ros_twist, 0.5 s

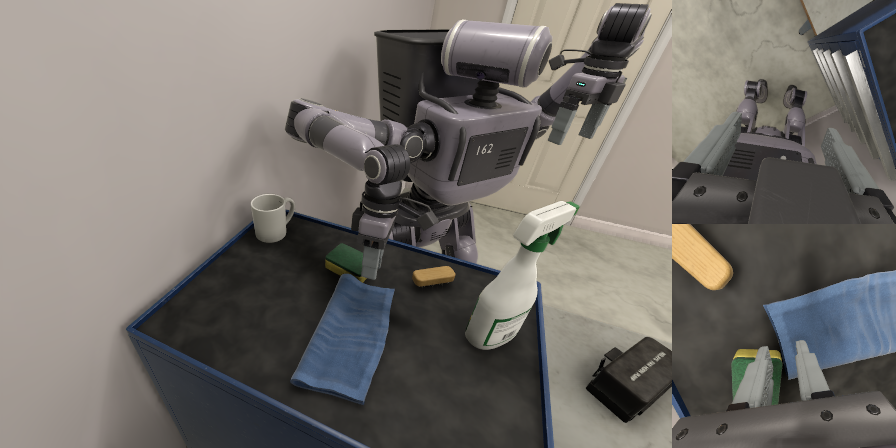R 355 -518 1025, 9 -8 -99, 70 -70 12, 29. L 340 -24 1224, 0 0 -100, 0 -100 0, 94. Camera 758 -800 1467, -73 36 -58, 42 91 3

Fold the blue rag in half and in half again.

right_twist: {linear: {x: 0.014, y: 0.002, z: -0.085}, angular: {x: 0.00, y: 0.00, z: 0.00}}
right_gripper: {position: 0.029}
left_twist: {linear: {x: 0.000, y: 0.000, z: 0.000}, angular: {x: 0.00, y: 0.00, z: 0.00}}
left_gripper: {position: 0.094}
